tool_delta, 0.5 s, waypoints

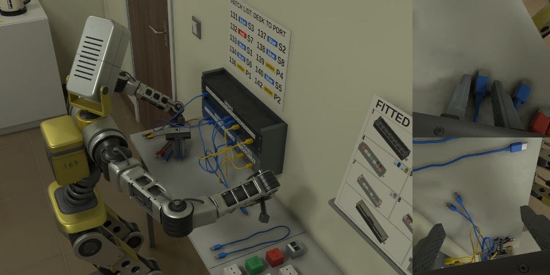R 126 1060 1130, -23 85 48, -90 0 -43, 100. L -122 1227 1625, 8 65 -76, -100 2 -8, 28. Base. Camera 1245, 0 57 82, 100 0 0

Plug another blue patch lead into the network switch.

R500500500 L499500502500500500472 B500500500
